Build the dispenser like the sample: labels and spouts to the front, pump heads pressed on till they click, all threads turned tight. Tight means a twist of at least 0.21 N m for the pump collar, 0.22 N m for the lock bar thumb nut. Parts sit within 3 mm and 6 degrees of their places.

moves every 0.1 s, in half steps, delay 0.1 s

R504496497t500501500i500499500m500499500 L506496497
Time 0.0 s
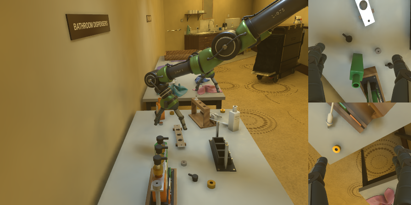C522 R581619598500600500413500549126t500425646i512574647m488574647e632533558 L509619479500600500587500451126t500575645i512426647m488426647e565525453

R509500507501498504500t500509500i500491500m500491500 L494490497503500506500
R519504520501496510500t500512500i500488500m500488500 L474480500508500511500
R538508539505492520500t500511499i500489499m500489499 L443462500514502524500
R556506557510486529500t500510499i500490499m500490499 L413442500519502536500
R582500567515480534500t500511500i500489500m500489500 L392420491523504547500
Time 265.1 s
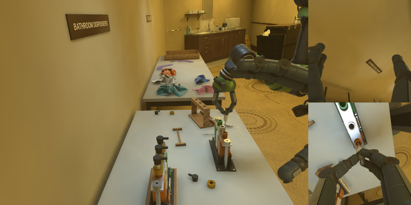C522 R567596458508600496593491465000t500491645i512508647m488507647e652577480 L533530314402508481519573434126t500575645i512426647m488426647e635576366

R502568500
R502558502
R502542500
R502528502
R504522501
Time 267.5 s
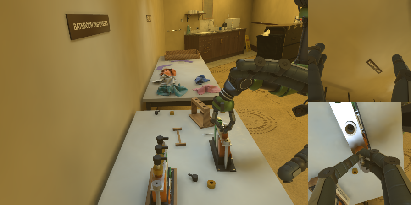C522 R567616458508600496593491465003t500490645i512510647m488509646e659577483 L533530314402508481519573434126t500575645i512426647m488426647e635576366

Ri500507500m500509501
Ri500503500m500503500
Rt500499500
R502496500
R502480500
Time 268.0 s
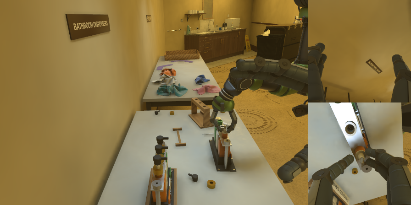C522 R567616458508600496593491465022t500480646i512519647m488519647e659577483 L533530314402508481519573434126t500575645i512426647m488426647e635576366

R502458502t500496500i500503500m500504500
R503436506500502500500t500495500i500505500m500505500
R506426511502508500500i500504500
R510430531502514500500
R518444556502520500500
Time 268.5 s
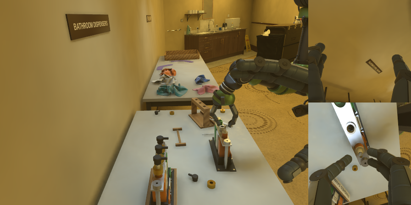C522 R568608459507600496593492464030t500476646i512523647m488523647e657577482 L533530314402508481519573434126t500575645i512426647m488426647e635576366

R531468591504530497500
R541490619506542497500
R548512641506554497500
R549526649508564499500
R549540651508570499500
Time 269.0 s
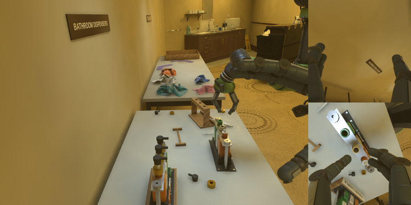C522 R573602476508600497582492443032t500475646i512524647m488524647e662577483 L533530314402508481519573434126t500575645i512426647m488426647e635576366

R549550647510572499500
R546566641510574497500
R543582631510572497500
R536604610510568499500
R530622587510562499500
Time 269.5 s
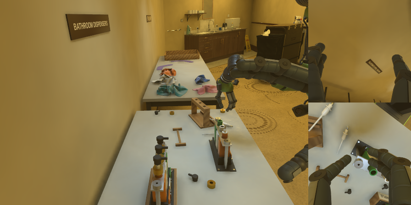C522 R583612506508600497544494410032t500475646i512524647m488524647e670576481 L533530314402508481519573434126t500575645i512426647m488426647e635576366

R522636557508554499500
R513638535506544499500
R506618517506530501500
R505590507504518501500
R504554501
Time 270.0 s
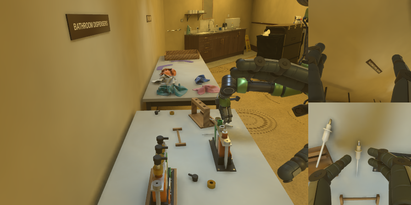C522 R587638518509600499509498400032t500475646i512524647m488524647e668577480 L533530315402508481519573434126t500575645i512426647m488426647e635576366

hold
hold
R500502500500500500500
hold
hold
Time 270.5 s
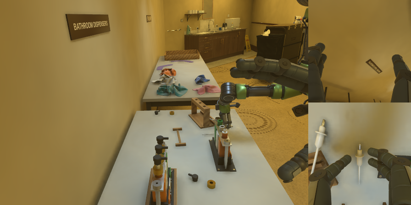C522 R588645518508600499505499400032t500475646i512524647m488524647e667577480 L533530315402508481519573434126t500575645i512426647m488426647e635576366

hold
R502512502
R502524500
R502538500
R502544500
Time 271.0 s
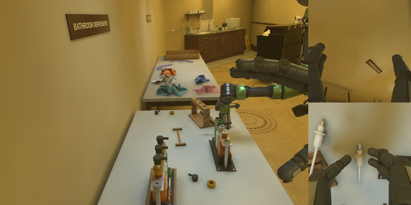C522 R588647518508600499505499400032t500475646i512524647m488524647e666577480 L533530315402508481519573434126t500575645i512426647m488426647e635576366

R502542500
R502536502
R502524500
hold
hold
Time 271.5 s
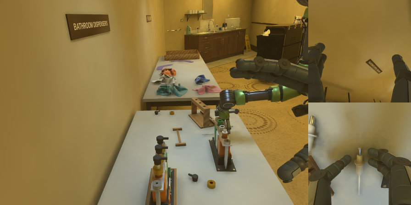C522 R588655518509600499505499400032t500475646i512524647m488524647e665577481 L533530315402508481519573434126t500575645i512426647m488426647e635576366

Rt500505500i500495500m500496500
Rm500495500
Rt500506500i500495500m500495500
Rt500506500i500495500m500495500
R502498502t500506500i500495500m500495500
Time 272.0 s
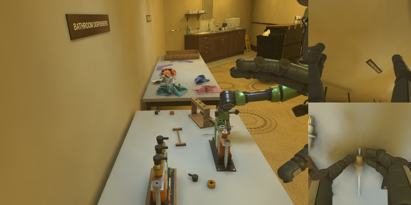C522 R588656518508600499505499400023t500480646i512519647m488520647e665577481 L533530315402508481519573434126t500575645i512426647m488426647e635576366

Rt500506500i500494500m500495500
Rt500506500i500494500m500495500
Rt500501500i500494500m500499500
Ri500494499m500500499
Rt500505498i500498499m500496498
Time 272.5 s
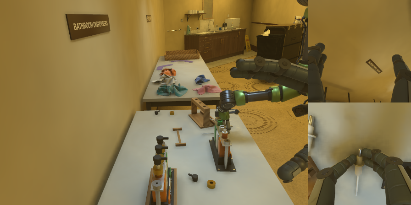C522 R588655518508600499505499400011t500486646i512512647m488516648e665577481 L533530315402508481519573434126t500575645i512426647m488426647e635576366

Rt500509497i500498499m500493498
Rt500508497i500499499m500494499
Ri500497499
Ri500496498m500494498
Rt500505498
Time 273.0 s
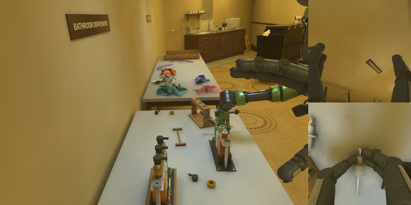C522 R588656518508600499505499400010t500487646i512512647m488516647e665577481 L533530315402508481519573434126t500575645i512426647m488426647e635576366

hold
hold
R502478500
R502452500
R502416500
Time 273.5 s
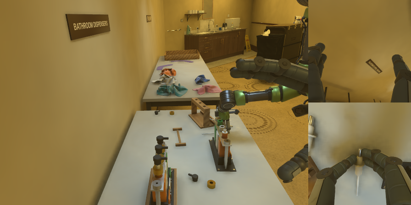C522 R588655518508600499505499400010t500487646i512512647m488516647e665577481 L533530315402508481519573434126t500575645i512426647m488426647e635576366

R502390500501504504500
R500372500504520516500
R498366500508538531500t500506498m500493498
R496372499508554543500t500507498
R492384497505562552500i500495498m500492497
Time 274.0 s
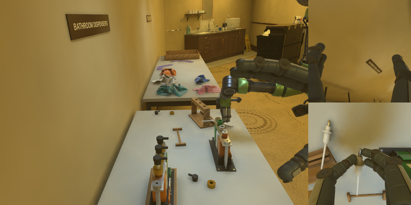C522 R587634518501600501496501400009t500487646i512512647m488516647e670576479 L533530315402508481519573434126t500575645i512426647m488426647e635576366

R485398496500566555500
R479408497494568555500t500507497
R475418495487568554500
R471424494481566553500
R468430490475566552500
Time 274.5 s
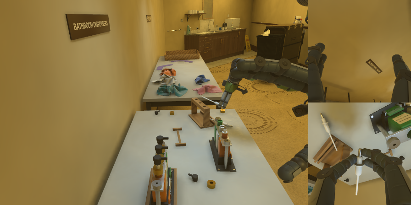C522 R583612517466594509453492412009t500487646i512512646m488515647e676575478 L533530314402508481519573434126t500575645i512426647m488426647e635576366

R466432489469564551500
R464436487463562550500
R460440485458558548500
R459446482454556549500
R457450480452554547500
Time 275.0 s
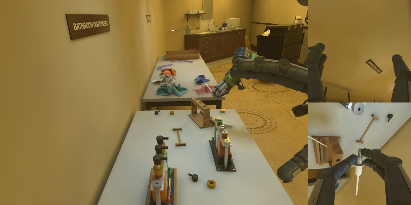C522 R574598515439579513429454446009t500487646i512512646m488515647e674575478 L533530315402508481519573434126t500575645i512426647m488426647e635576366

R458454476448552546500
R458456472444550546500
R457458466440546545500
R459460463438542545500
R460462457435540543500
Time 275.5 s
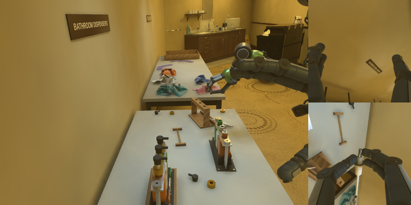C522 R564588510421559514440420495009t500487646i512512646m488515647e674576477 L533530315402508481519573434126t500575645i512426647m488426647e635576366

R463464453433536544500
R468466446431534544500
R473468439429530542500
R484470432427528543500
R493474424427524543500
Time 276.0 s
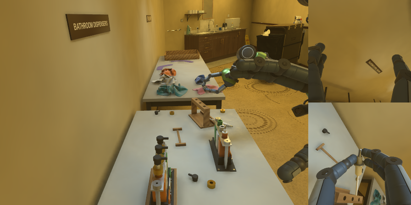C522 R556581500409539514472416546009t500487646i512512646m488515647e679574475 L533530315402508481519573434126t500575645i512426647m488426647e635576366

R509478418425520543500
R526484415425518543500
R547494415425514541500
R565502418427510541500
R573516433436508535500
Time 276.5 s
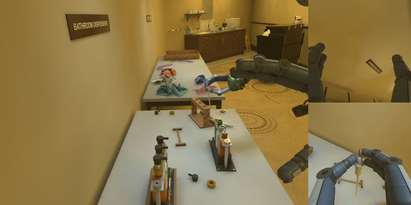C522 R557576483402517514503448585009t500487646i512512646m488515647e696568476 L533530314402508481519573434126t500575645i512426647m488426647e635576366

R574526449447506528500
R562536469460504520500
R548542481470502514500
R531544492479502511500
R518542496
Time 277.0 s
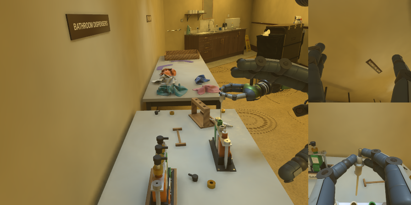C522 R570581472401503514514483598009t500487646i512512646m488515647e712560484 L533530315402508481519573434126t500575645i512426647m488426647e635576366

R508530499495500505500
hold
hold
R502500500
hold
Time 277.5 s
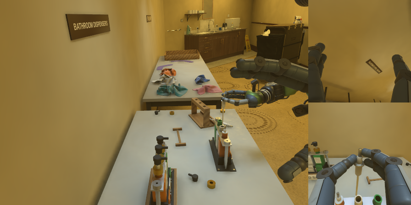C522 R572586471401500515515489598009t500487646i512512646m488515647e712560486 L533530314402508481519573434126t500575645i512426647m488426647e635576366

hold
R500504500502500498500
R500510500506500497500
R500512500510500497500
R500516500510500497500
R500528500
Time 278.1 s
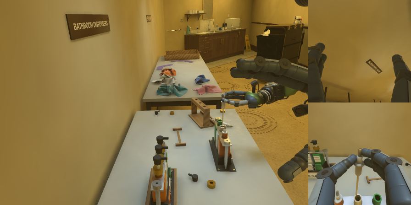C522 R571588471401501515514486598009t500487646i512512646m488515647e712560486 L533530314402508481519573434126t500575645i512426647m488426647e635576366

R502544500
R502560502
R502570502
R502576502
R502576500
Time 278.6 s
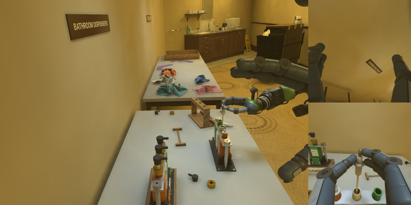C522 R571597471401501515514484598009t500487646i512512646m488515647e709561486 L533530314402508481519573434126t500575645i512426647m488426647e635576366

R502568500
R502556500
R502542500
R502530500
R502524502
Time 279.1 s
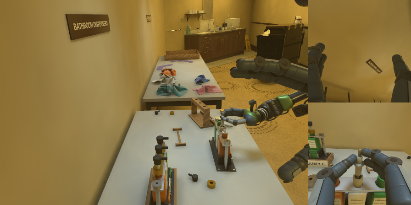C522 R571610471401501515514484598009t500487646i512512646m488515647e704564486 L533530314402508481519573434126t500575645i512426647m488426647e635576366

R502520502
R500518500
R500518500
R502518500
R502518500
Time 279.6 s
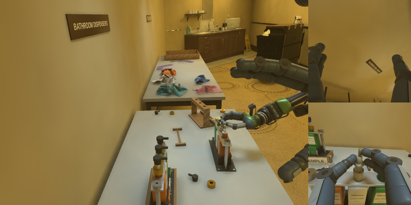C522 R571615471401501515514484598009t500487646i512512646m488515647e702566486 L533530314402508481519573434126t500575645i512426647m488426647e635576366

R502518502
R502516500
R502512502
hold
hold
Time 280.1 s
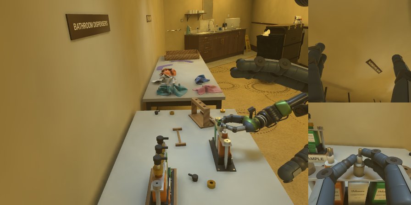C522 R572618471401501515514484598009t500487646i512512646m488515647e701566486 L533530314402508481519573434126t500575645i512426647m488426647e635576366

hold
Rt500505498i500496499m500494498
Rt500502500i500499500m500498500
Rt500499500i500501500m500501500
Rt500498500i500502500m500502500
Rt500497500i500503500m500503500
Rt500496500i500504500m500504500
Rt500489500i500509500m500507500
Rt500489499m500504499
R500498500t500494499
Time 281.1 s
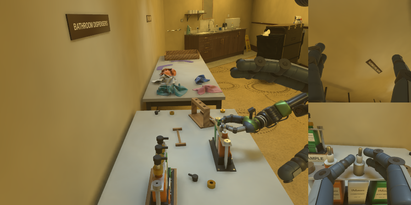C522 R572619471401501515514484598021t500481646i512517647m488521647e701567486 L533530314402508481519573434126t500575645i512426647m488426647e635576366

Rt500499500
R500494500t500501500
R502476500t500501500
R502454502t500498500i500503500m500503500
R502426502t500498500
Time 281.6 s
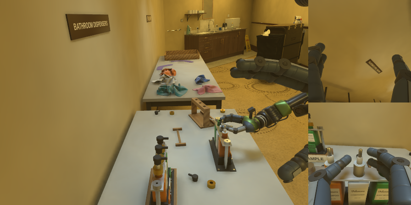C522 R571617471401501515514484598030t500475645i512523647m488523646e701566486 L533530314402508481519573434126t500575645i512426647m488426647e635576366

R502408502502500502500
R496398501507500505500
R486396502516498510500
R468396502535494519500
R454400502555492529500
